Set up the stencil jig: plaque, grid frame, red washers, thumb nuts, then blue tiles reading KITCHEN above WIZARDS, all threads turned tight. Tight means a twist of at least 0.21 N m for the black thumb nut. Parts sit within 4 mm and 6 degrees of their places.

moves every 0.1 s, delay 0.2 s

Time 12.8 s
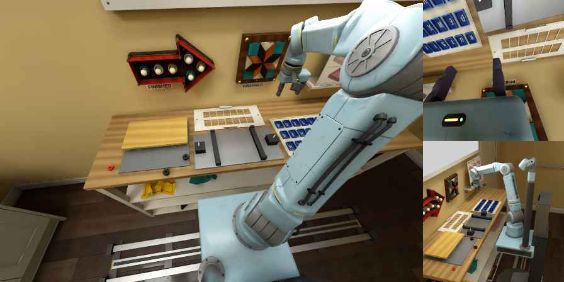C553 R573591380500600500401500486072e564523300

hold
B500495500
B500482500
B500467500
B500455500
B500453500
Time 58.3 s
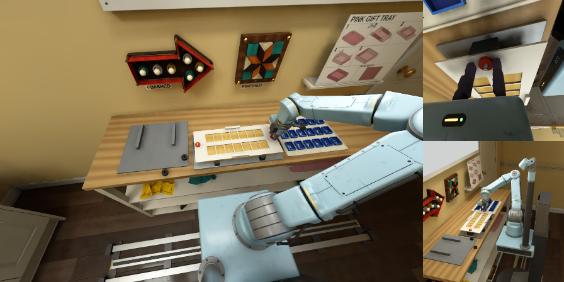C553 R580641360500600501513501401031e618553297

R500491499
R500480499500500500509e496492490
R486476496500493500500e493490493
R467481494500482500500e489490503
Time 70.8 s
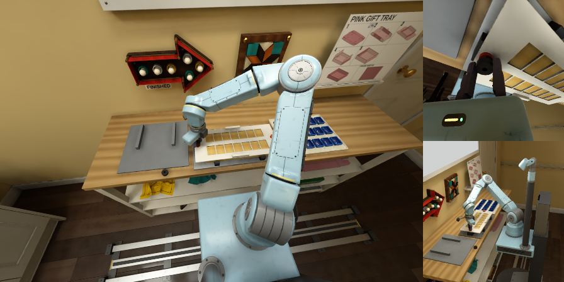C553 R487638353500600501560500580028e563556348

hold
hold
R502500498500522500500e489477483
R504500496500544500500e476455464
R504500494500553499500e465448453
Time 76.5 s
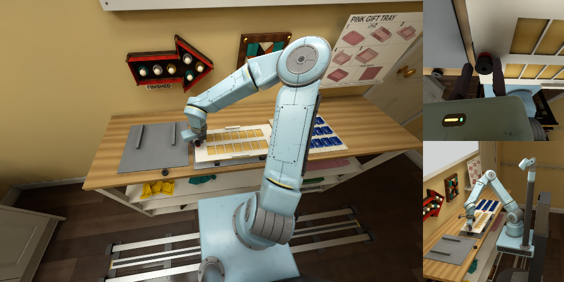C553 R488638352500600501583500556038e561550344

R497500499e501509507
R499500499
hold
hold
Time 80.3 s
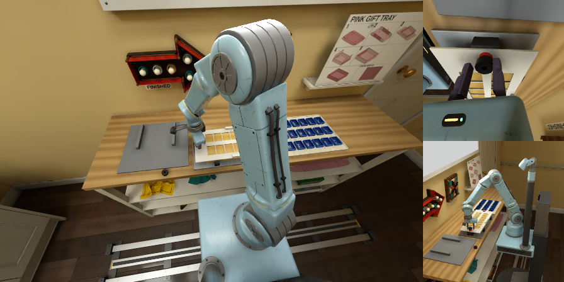C553 R484638353499600500461500592038e517528308

R494501495500442500500
R497500493500441500500
R498500492500443500500
R499500492500443500500
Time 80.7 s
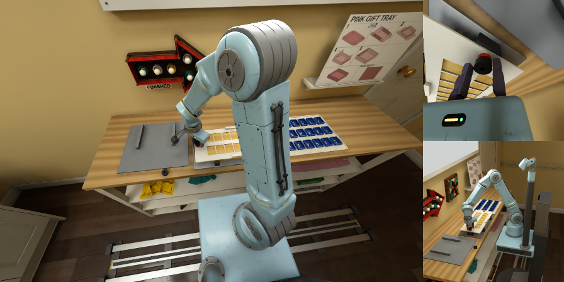C553 R481639352499600500413500549038e519528310

R501500492500442499500
R504500492500441499500
R505500493499442500500
R506500495499442500500
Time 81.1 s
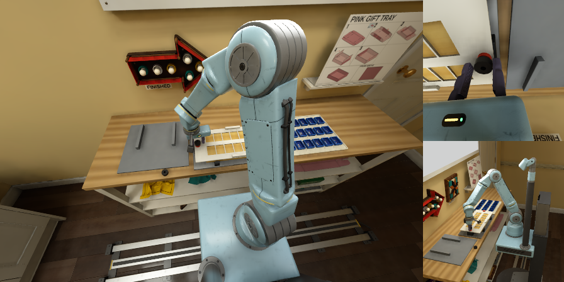C553 R481638348500600500411500455038e525528313

R507500496500441500500e518501508
R508500497500442500500
R508500499500444500500
R507500501500445500500
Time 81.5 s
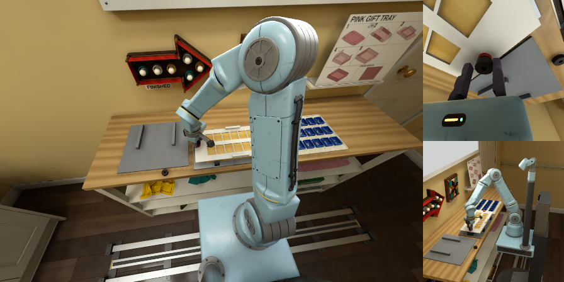C553 R484638346501600500477500403038e532528316

R507500502499445500500
R507501504499445500500
R506501506500445500500
R505500506500445500500
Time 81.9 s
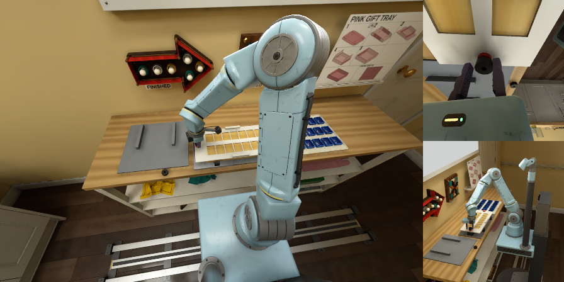C553 R487638346501600500548500412038e537529319

R503500507499446500500
R502500508499446500500
R500500507499447500500e519514520
R499500506499447500500e528525531
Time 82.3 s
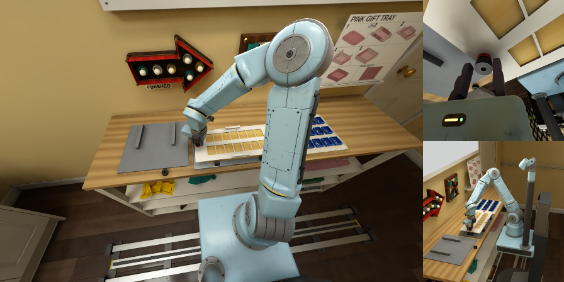C553 R489638349501600501597499476038e544532325

R497501507499447500500e536539542
R496501508500445501462e537550547
R495500505500459501500e524541535
R496500501500481500500e509520516
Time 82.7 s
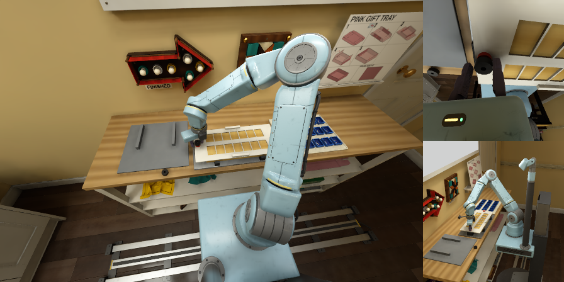C553 R488638352500600500579500561038e559548342

Re499504503
R500500500
hold
hold
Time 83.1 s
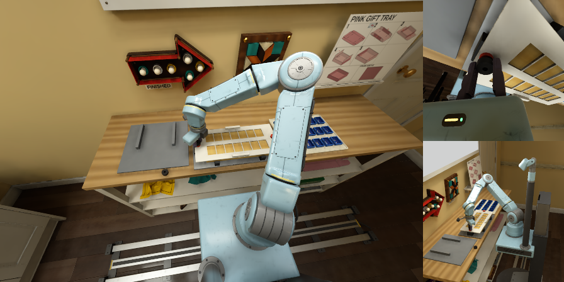C553 R487638353500600500560500580027e562554347

R502501498500523500500e486475481
R504501496500546500500e471453461
R504501494501555499500e460450451
R503500494501557499500e460461455
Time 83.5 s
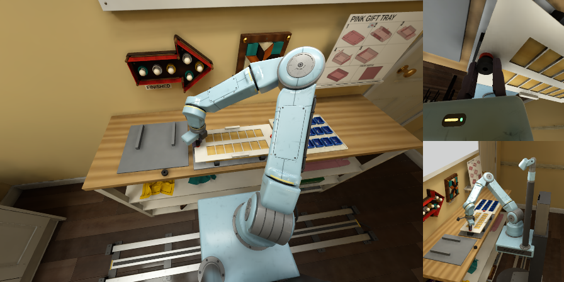C553 R488639352499600500582501557027e556544339

R501500494501557499500e470475467
R500500494501556499500
R498500494500555499500
R497500495500557499500
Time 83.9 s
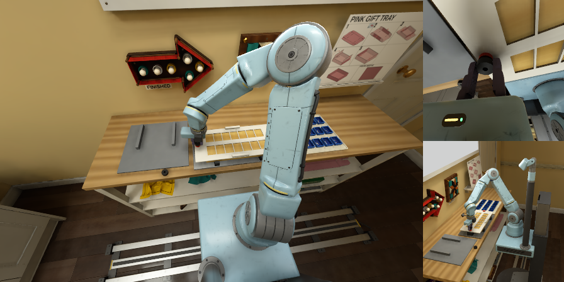C553 R488639350499600500599501487027e545534327

R496500496500556499500
R495500497500556499500
R494500498500556499500
R493500499500558499500
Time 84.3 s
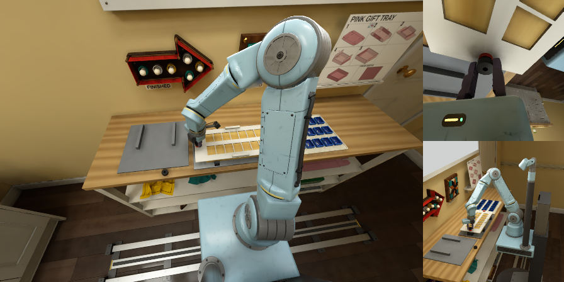C553 R487639347500600500548500412027e536529319

R493500501500559499500
R493500502500558499500
R494500504500559499500
R494500505500559500500
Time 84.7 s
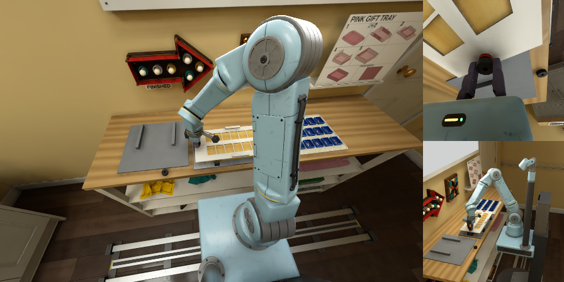C553 R484639347500600500475500403027e531528315

R495500506500559500500
R497500507500558500500
R498500508500559500500
R500499508500559500500
